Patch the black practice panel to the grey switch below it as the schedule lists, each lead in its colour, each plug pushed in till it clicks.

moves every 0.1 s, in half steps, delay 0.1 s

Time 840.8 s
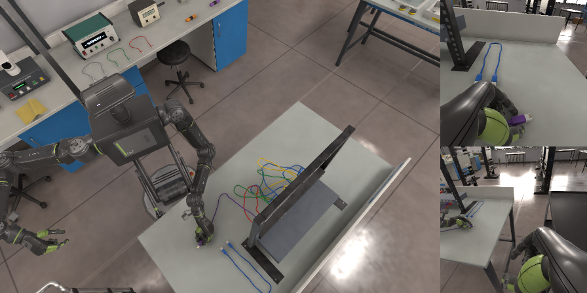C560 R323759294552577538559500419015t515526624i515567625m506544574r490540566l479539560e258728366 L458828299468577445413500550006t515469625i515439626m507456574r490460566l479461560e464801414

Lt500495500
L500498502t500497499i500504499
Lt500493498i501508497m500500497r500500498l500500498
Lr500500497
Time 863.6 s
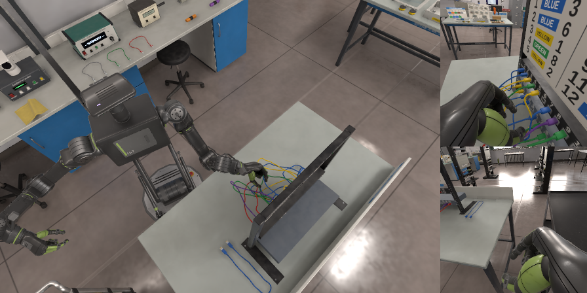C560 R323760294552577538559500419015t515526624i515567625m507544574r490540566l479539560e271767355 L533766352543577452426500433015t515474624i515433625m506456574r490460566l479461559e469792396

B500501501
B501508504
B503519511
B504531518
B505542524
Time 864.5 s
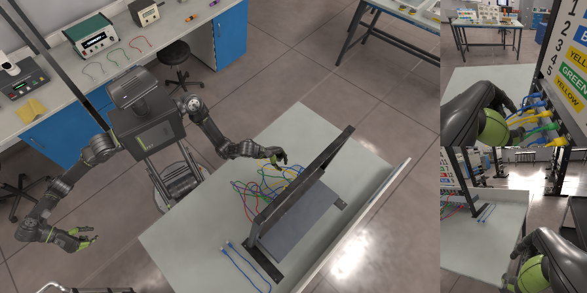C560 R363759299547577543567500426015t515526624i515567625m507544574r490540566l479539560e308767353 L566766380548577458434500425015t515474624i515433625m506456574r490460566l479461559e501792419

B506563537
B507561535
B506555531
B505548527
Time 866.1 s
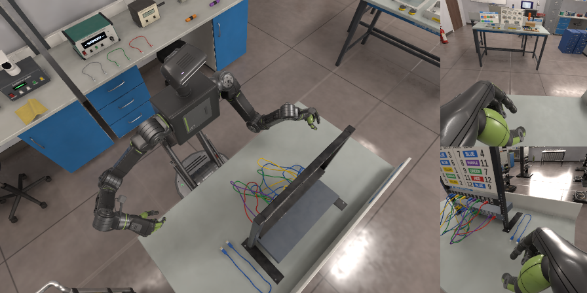C560 R422759314540577551579500439015t515526624i515567625m507544574r490540566l479539560e355767358 L608766428554577466448500415015t515474624i515433625m506456574r490460566l479461559e535792452

hold
hold
hold
R497496504500502502500
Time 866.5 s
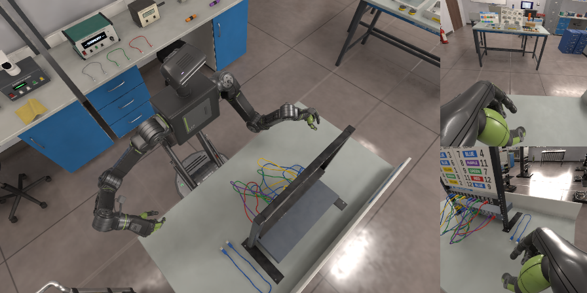C560 R422759314540577551579500439015t515526624i515567625m506544574r490540566l479539560e355767358 L608766428555577466448500415015t515474624i515433625m506456574r490460566l479461559e535792452

R494496501
R492496501499504504500
R490496500497506504500e489490506
R488496500497506506500e485486508
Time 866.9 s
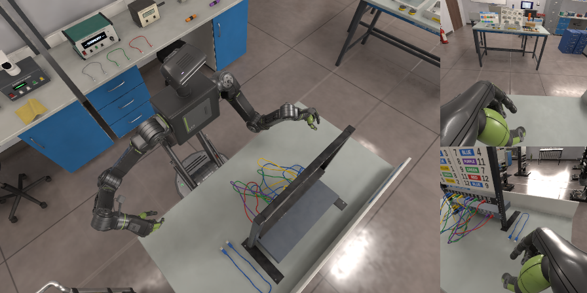C560 R420759314539578549577501436015t515526624i515567625m506544574r490540566l479539560e354766359 L608766428555577466448500415015t515474624i515433625m506456574r490460566l479461559e535792452

R486494500499508506500e485484506
R484494498499508508500e485484506
R482492497497508508500e485482508
R480490497497510510500e485480508
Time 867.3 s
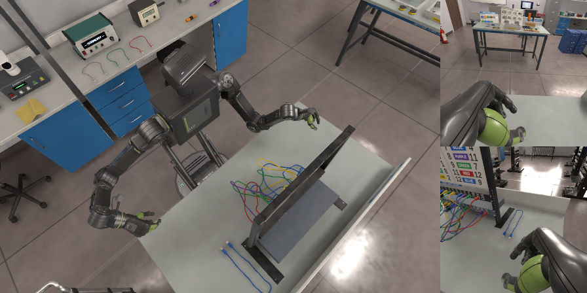C560 R417759313538580546573504432015t515526624i515567625m506544574r490540566l479539560e350762361 L608766428555577466448500415015t515474624i515433625m506456574r490460566l479461559e535792452

R480490497497512510500e482478509
R483488495496512512500e483476507
R483486495494510511500e483470506
R483484495494510511500e483468506
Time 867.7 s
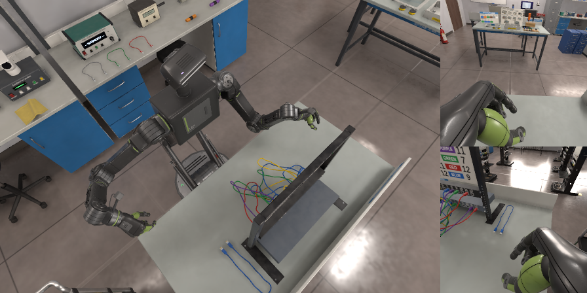C560 R412757311535585540566508425015t515526624i515567625m507544574r490540566l479539560e347757362 L608766428555577466448500415015t515474624i515433625m506456574r490460566l479461559e535792452

R484484496494512513500e483466506
R489480494492512513500e485464504
R491480495492510513500e488460500
R495478495492508515500e488460500
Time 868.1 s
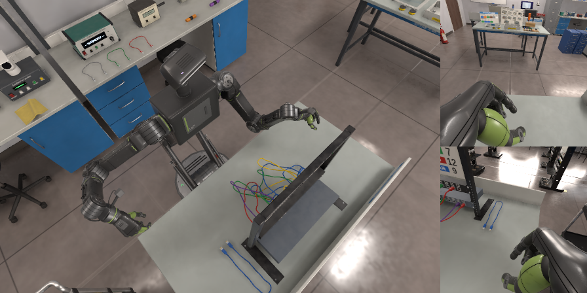C560 R409753309530589533559510420015t515526624i515567625m506544574r490540566l479539560e343749363 L608766428555577466448500415015t515474624i515433625m506456574r490460566l479461559e535792452

R499478494492508515500e493460495
R503476492490508515500e495458493
R509478493490506513500e495460495
R515478496490504513500e497462493
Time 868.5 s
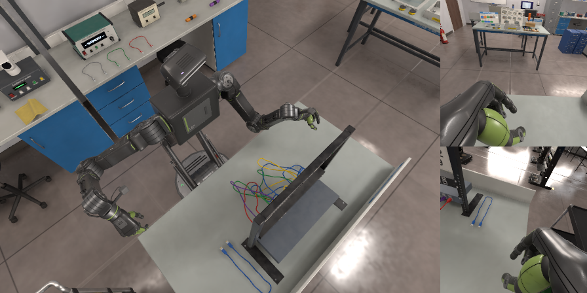C560 R409749306522594526553510416015t515526624i515567625m507544574r490540566l479539560e342741362 L608766428555577466448500415015t515474624i515433625m506456574r490460566l479461559e535792452

R521478495488504512500e504462486
R527480496488502510500e504464486
R533482497491500509500e509466481
R537486497491498509500e512470477
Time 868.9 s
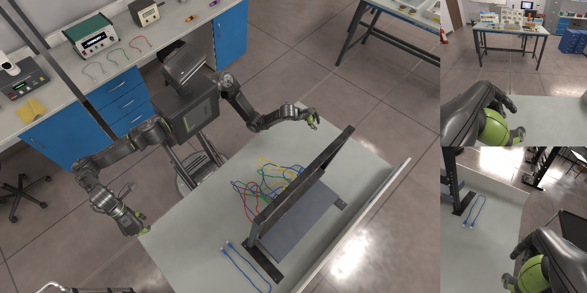C560 R415746305514597518551508414015t515526624i515567625m506544574r490540566l479539560e343733359 L608766428555577466448500415015t515474624i515433625m506456574r490460566l479461559e535792452

R543488498491498507500e515472478 Le500498502
R548492501491496507500e518474476 Le502500502
R552496506491494505500e522482475
R553500508492494501500e522490475
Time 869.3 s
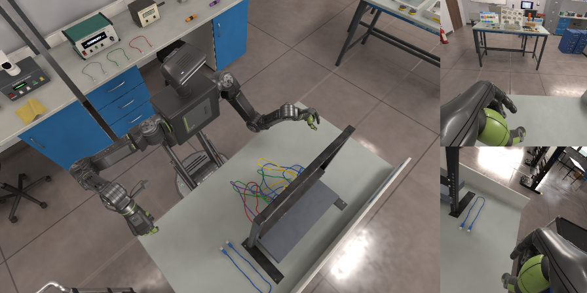C560 R425745304509599512553506416015t515526624i515567625m506544574r490540566l479539560e347727353 L608766428554577466448500415015t515474624i515433625m506456574r490460566l479461559e535792453

R555504510494494499500e522492475
R557506513496494497500
R556510515497494495500
R556514519499494494500
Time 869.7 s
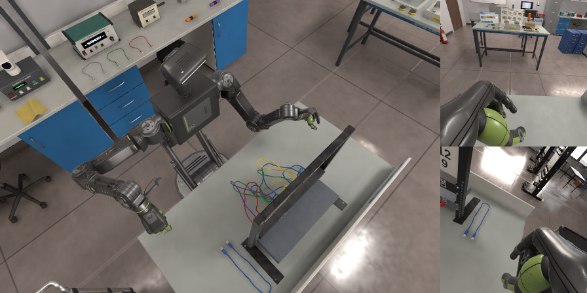C560 R437747306510599509557502418015t515526624i515567625m507544574r490540566l479539560e352727348 L608766428555577466448500415015t515474624i515433625m506456574r490460566l479461559e534791453

R554516520501494492500e523512479
R551516522501494490500e519512481
R547518523503494490500e514510486
R543516523504496488500e509506491
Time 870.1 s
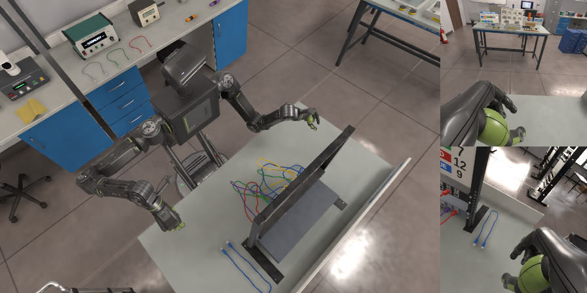C560 R448751310516598512561500421015t515526624i515567625m506544574r490540566l479539560e356729344 L608766428555577466448500415015t515474624i515433625m506456574r490460566l479461559e535792453

R539520524506498487500e519546485 Le500500498
R535520523506500487500e520558487
R535526525511502483500e516570490
R534534527513506478500e515580496
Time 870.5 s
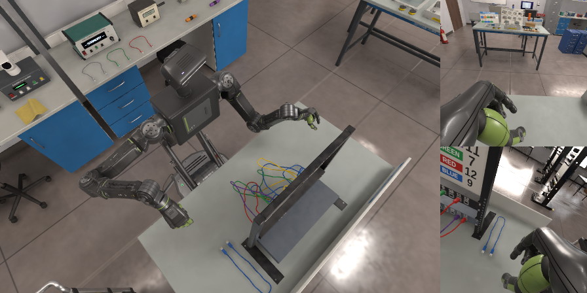C560 R455753313521597514563498422015t515526624i515567625m507544574r490540566l479539560e359732341 L608766428555577466448500415015t515474624i515433625m506456574r490460566l479461559e535792453

R528538527516508476500e505582505
R519532523516510476500e496574514
R509526518513512480500e493562517
R502518512510510485500e493544517
